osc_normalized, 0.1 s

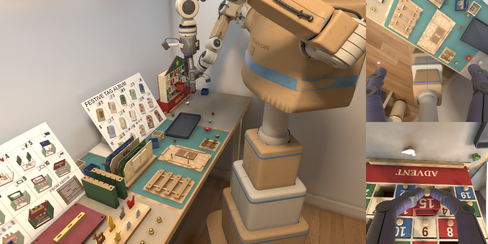R 280 -556 137, 50 -31 -81, 55 83 2, 8, tips 0 -12 146, 0 12 147. L 347 -11 380, 0 0 -100, 0 -100 0, 126, tips 0 75 146, 0 -74 147. Base. Camera 473 807 679, -10 -86 -49, -99 14 -5

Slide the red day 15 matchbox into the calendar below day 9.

[0.013, -0.007, 0.004, 0.016, 0.014, -0.029, 1.00, 0.000, 0.000, 0.000, 0.000, 0.000, 0.000, 0.000, 0.000, 0.000, 0.000, 0.000, 0.000, -1.00, 0.000, 0.000, 0.000, 0.000, 0.000, 0.000, 0.000, 0.000, 0.000]
